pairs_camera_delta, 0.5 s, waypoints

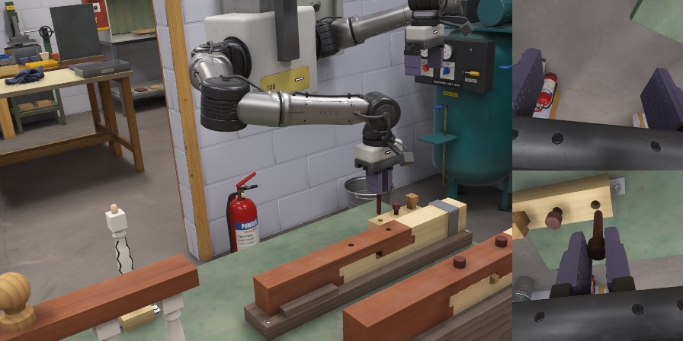R 275 34 1197, 8 93 36, -84 26 -47, 16. L 423 -262 1345, 8 93 35, -72 30 -62, 94. Base. Camera 609, -8 -93 -35

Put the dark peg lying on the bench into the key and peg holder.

R: position x=+2 y=+1 z=+2 grip=-16 | L: position x=+0 y=+2 z=+1 rotation rx=+0.0 ry=+0.0 rz=+0.1 | base forward=+0 left=+0 turn_left=+0.0
